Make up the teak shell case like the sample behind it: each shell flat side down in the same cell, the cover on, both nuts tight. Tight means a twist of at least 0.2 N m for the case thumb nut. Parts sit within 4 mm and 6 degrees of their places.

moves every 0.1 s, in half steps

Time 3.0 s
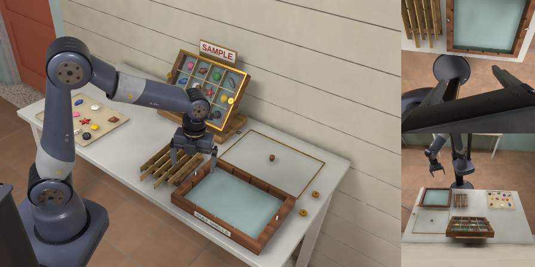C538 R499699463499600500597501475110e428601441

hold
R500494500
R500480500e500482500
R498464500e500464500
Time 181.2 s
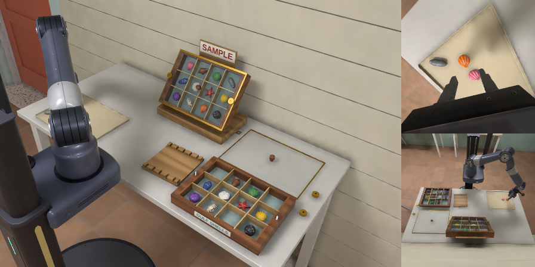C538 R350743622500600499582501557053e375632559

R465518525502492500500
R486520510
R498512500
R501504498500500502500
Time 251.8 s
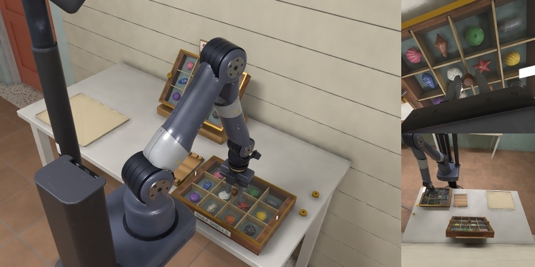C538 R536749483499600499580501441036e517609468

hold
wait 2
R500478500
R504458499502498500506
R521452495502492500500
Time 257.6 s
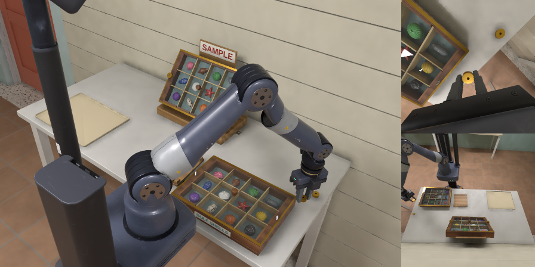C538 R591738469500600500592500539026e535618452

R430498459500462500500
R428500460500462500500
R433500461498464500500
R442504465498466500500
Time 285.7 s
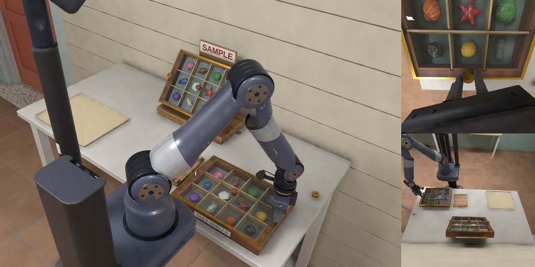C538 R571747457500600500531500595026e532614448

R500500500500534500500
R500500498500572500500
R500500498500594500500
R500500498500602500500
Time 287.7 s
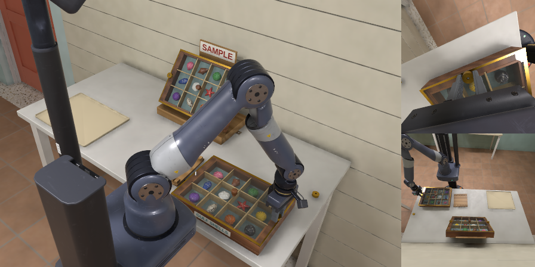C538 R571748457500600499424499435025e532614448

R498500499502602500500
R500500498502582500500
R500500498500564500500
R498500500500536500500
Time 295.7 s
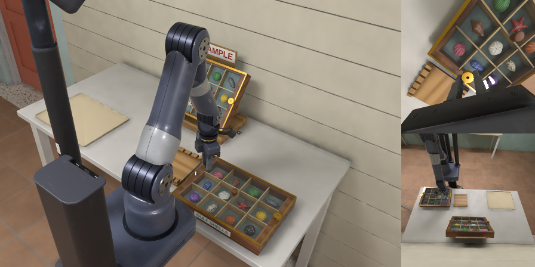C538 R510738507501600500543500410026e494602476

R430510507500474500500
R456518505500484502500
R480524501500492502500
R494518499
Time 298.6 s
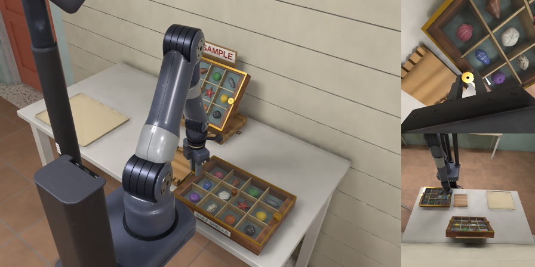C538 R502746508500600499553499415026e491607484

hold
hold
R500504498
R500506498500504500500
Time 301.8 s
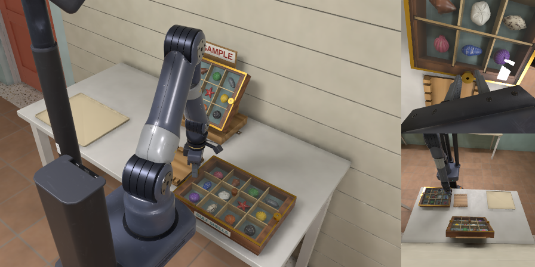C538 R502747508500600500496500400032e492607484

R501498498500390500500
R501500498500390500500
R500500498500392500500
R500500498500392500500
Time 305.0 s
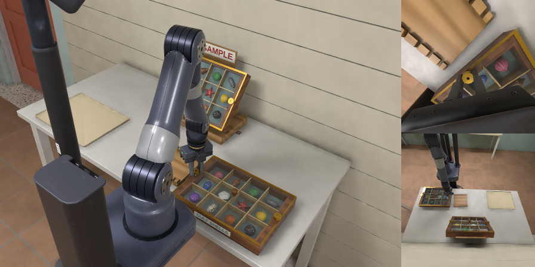C538 R502747508500600499593500538024e492608485

R500500498500610500500
R501500498500608500500
R501500498500608500500
R501500498500608500500
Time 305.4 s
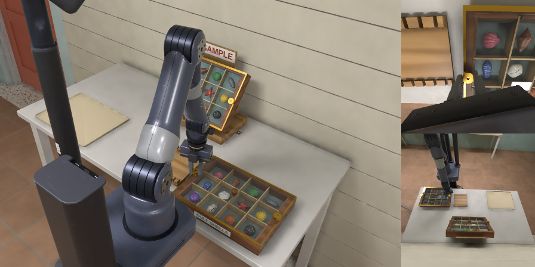C538 R502747508500600499591500458024e492608485

R501500498500608500500
R501500498500608500500
R501500498500610500500
R501500498500610500500
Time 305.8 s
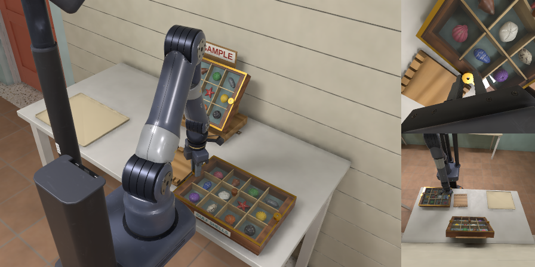C538 R502747508500600499533499406024e492608485

R501500498500610498500
R501500498500610498500
R501500498500608500500
R501500498500608500500
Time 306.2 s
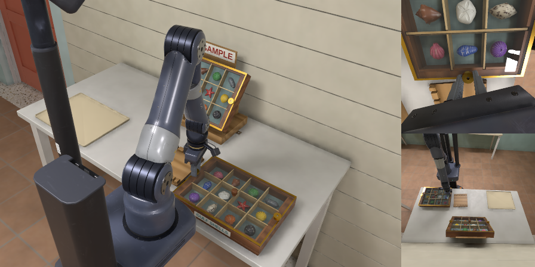C538 R502747508500600499454499411024e492608485

R501500498500610500500
R501500498500610500500
R501500496500610498500
R501500496500606498500
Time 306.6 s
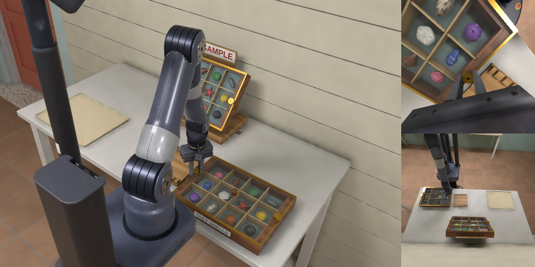C538 R502747508500600499404500473024e492608485

R501500496500588500500
R501500496500562500500
R501500496500532498500
hold
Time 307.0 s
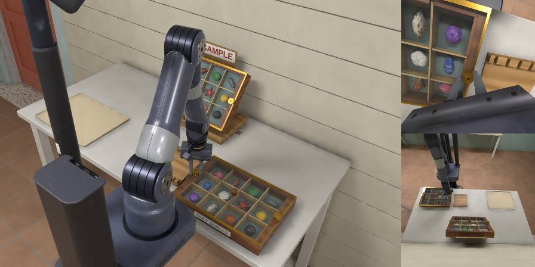C538 R502747508500600499401500511024e492608485

R501500496500502500500
hold
hold
R501500496500476500510
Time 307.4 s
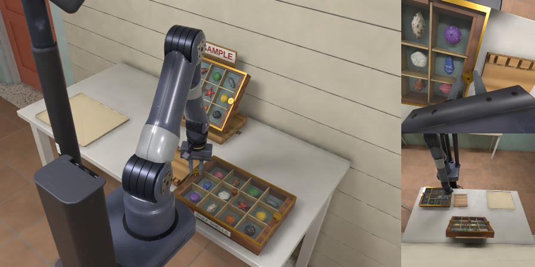C538 R502747508500600499401500510024e492608485

R501500496500450500509
R500500498500422500500
R500498500500402500500
R500498500500392500500
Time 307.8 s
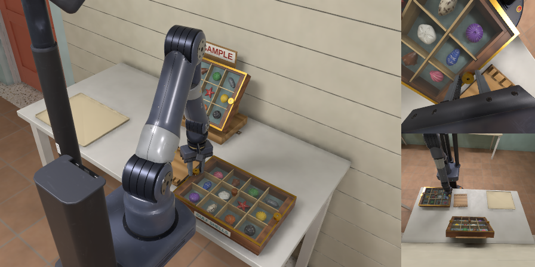C538 R502747508500600499413499451034e492608485

R501498498500392500500
R500500498500390500500
R500500498500390500500
R500500498500390500500
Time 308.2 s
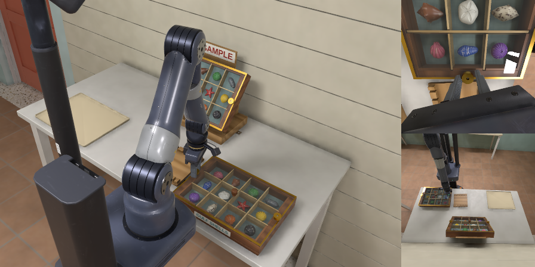C538 R502747508500600499476499403033e492608485

R500498498500392500500
R500498500500392500500
R502500500500392500500
R501500498500390500500
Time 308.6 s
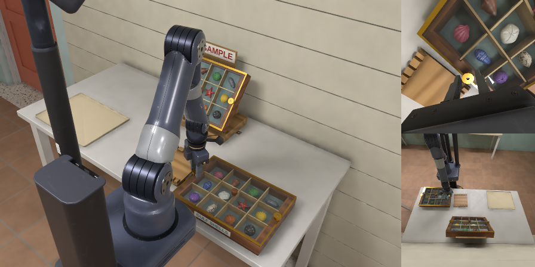C538 R502747508500600499554499416033e492608485

R500498498500392500500
R500498498500390500500
R500500498500390500500
R501500498500390500500
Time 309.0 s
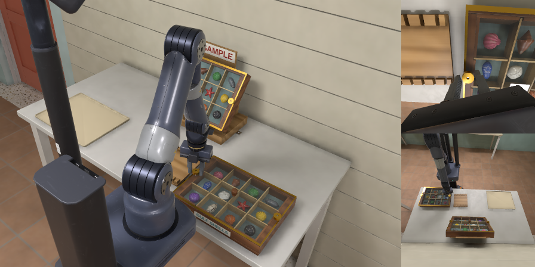C538 R502747508500600500598500481033e492608485

R501500498500390500500
R500498500500390500500
R500498500500392500500
R500500498500392500500
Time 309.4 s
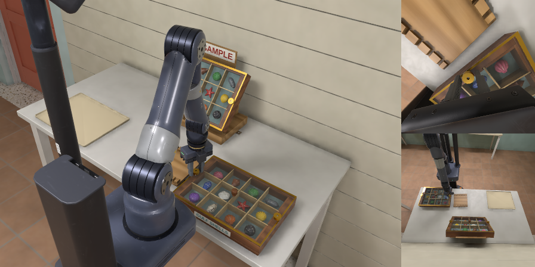C538 R502747508500600500581501559033e492608485

R501500498500392500500
R501498498500392498500
R500498498500390498500
R500500498500390500500
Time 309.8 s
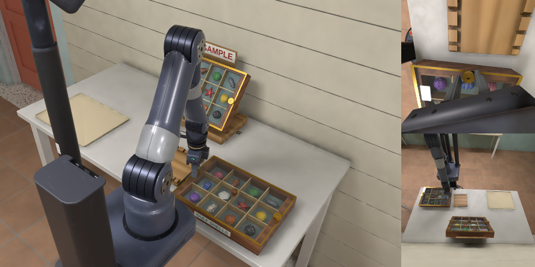C538 R502747508500600499512501599033e492608485

R500500498500390500500
R500498500500392500500
R500498500500396500500
R501500498500412500500
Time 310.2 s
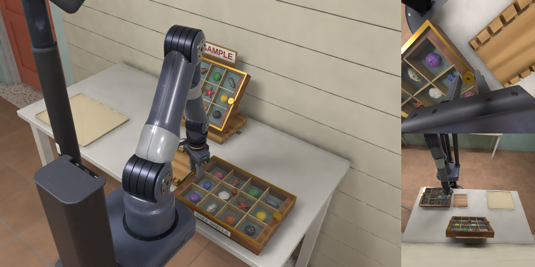C538 R502747508500600499439501579033e492608485

R501500498500440500483
R500500498500490500500
R500498498500536500500
R501498498500574500500
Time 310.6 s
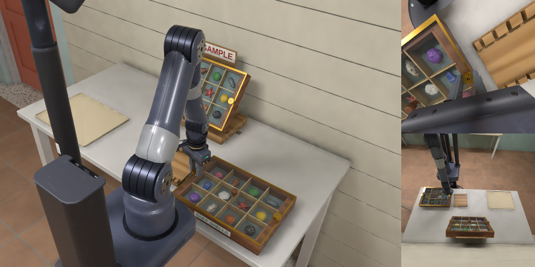C538 R502747508500600499441501581024e492608485

R501500498500598500500
R501500498500608500500
R501500498500610500490
R501500498500610500500
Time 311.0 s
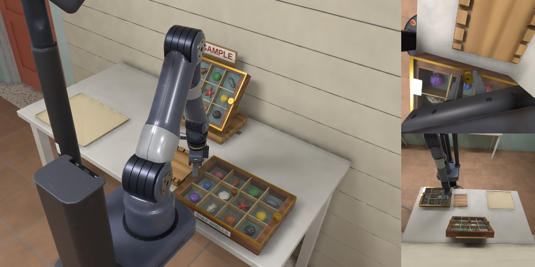C538 R502747508500600499515501599024e492608485

R501498498500610500500
R501498498500612500500
R501500498500612500500
R501498496500612500500
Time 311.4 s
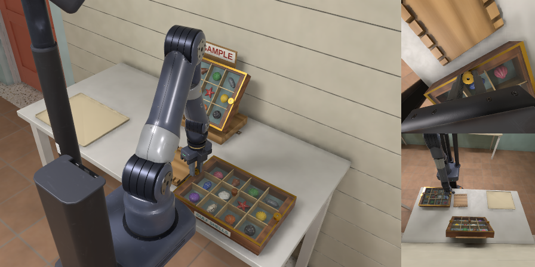C538 R502747508500600499583501556024e492608485

R501498496500610500500
R501498496500610500500
R501498496500610498500
R501500496500610498500
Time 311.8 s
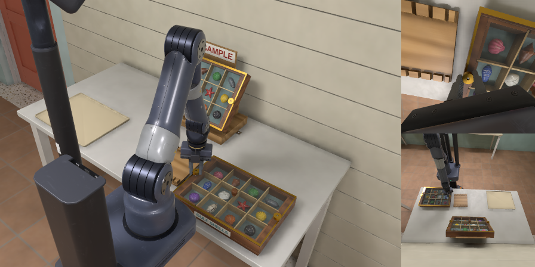C538 R502747508500600499598500478024e492608485

R501500496500612500500
R501500496500610500500
R499498496500610498500
R499498496500610498500
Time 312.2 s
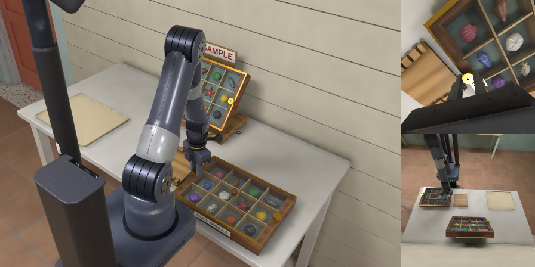C538 R502747508500600499551499414024e492608485

R499500496500610500500
R499500496500608500500
R499500496500610500500
R499500496500610500500
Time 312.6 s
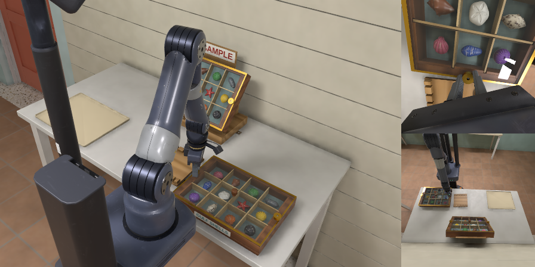C538 R502747508500600499472499404024e492608485

R500498498500610500500
R500500498500608500500
R500500498500610500500
R500500498500608500500
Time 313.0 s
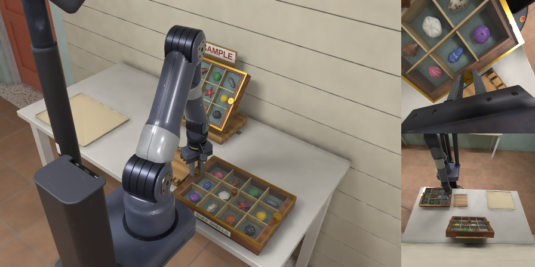C538 R502747508500600499411499455024e492608485

R500500498500604500500
R500500498500586500500
R500498498500564500500
R500498498500534500500
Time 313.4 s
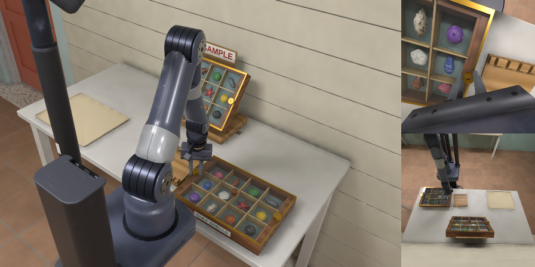C538 R502747508500600499400500510024e492608485

hold
hold
R500498498500478500510
R500498498500452500509
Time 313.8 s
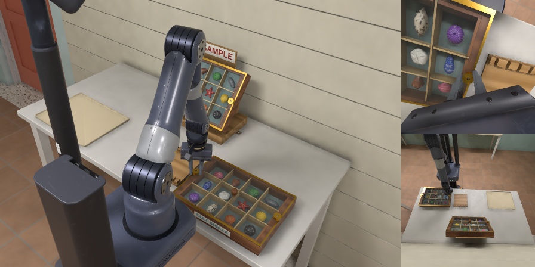C538 R502747508500600499400500500024e492608485

R500498498500424500500
R500498498500402500500
R500500498500392500500
R500500498500390500500
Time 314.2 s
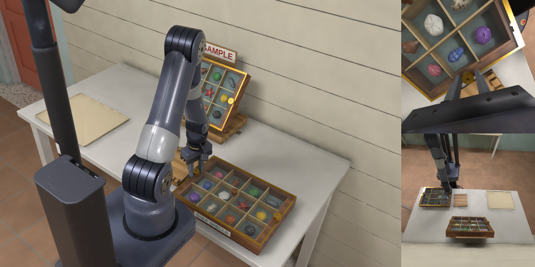C538 R502747508500600499425499434033e492608485

R502498500500392500500
R502498500500392500500
R500500498500392500500
R500500498500390500500
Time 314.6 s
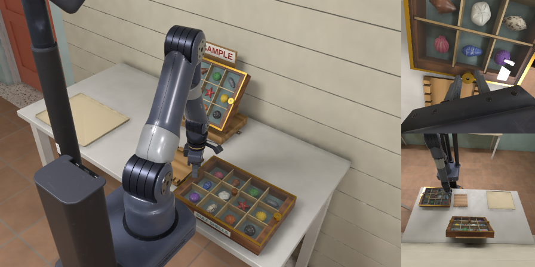C538 R502747508500600499496499400033e492608485

R500498498500390500500
R501498498500390500500
R501500498500392500500
R500500500500392500500
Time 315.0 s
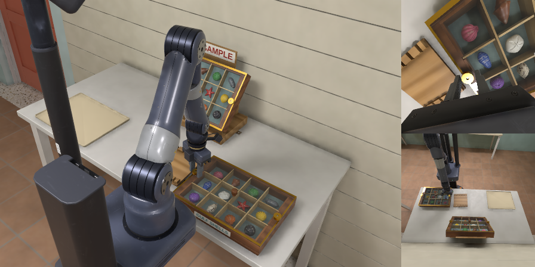C538 R502747508500600500570500429033e492608485

R500500500500392500500
R500498498500392500500
R501498498500392500500
R501498498500392500500
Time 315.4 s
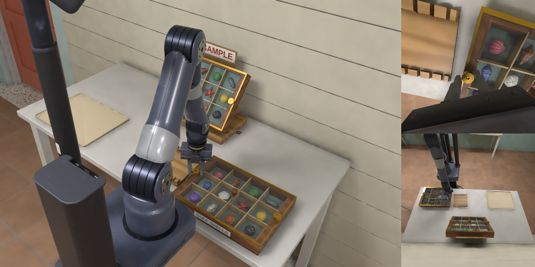C538 R502747508500600500600500502033e492608485

R500500498500390500500
R500500498500392500500
R500500498500392498500
R502498500500390498500
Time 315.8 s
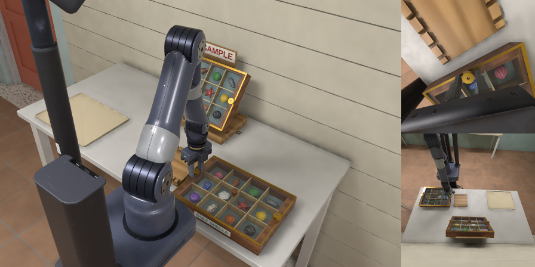C538 R502747508500600499567500574033e492608485

R500498498500390500500
R500500498500390500500
R500500498500392500500
R500498500500392500500
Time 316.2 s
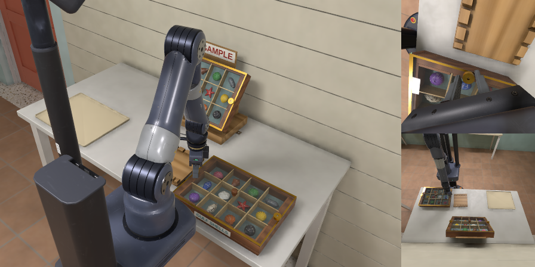C538 R502747508500600499492501600033e492608485

R502498500500392500500
R501500498500394500500
R500500498500412500500
R500498498500442500483
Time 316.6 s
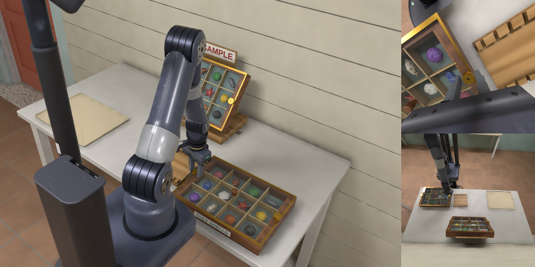C538 R502747508500600499430500571033e492608485

R500498498500490500500
R501500498500536500500
R500500498500574500500
R500500498500598500500
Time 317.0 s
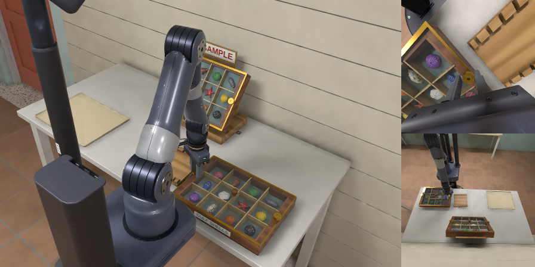C538 R502747508500600499457501590027e492608485

R500498498500606500500
R501500498500610500500
R501500498500610500500
R501500498500608500500
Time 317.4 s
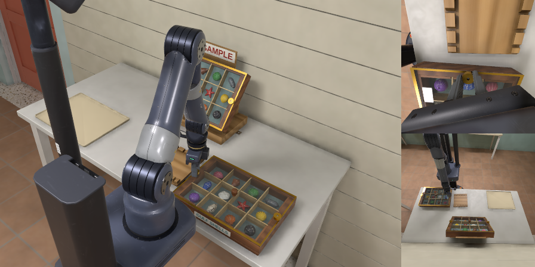C538 R502747508500600499536501593024e492608485

R501500498500608500500
R501500496500610500500
R501500496500610500500
R501498496500610500500
